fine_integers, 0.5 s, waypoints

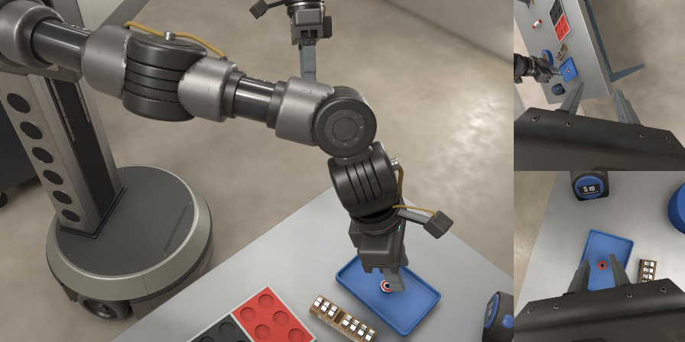R 792 -397 908, 42 -2 -91, -4 -100 0, 36. L 585 -116 1016, 24 -58 -78, -20 76 -62, 54. Camera 687 -825 1554, -18 65 -74, 96 27 0
79249,-39734,90756,30598,-613,6684,3557,58499,-11641,101581,-4067,27891,-9617,5415

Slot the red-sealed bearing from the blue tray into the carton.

78821,-39759,87166,30607,-606,6694,3557,58505,-11647,101603,-4065,27892,-9611,5415
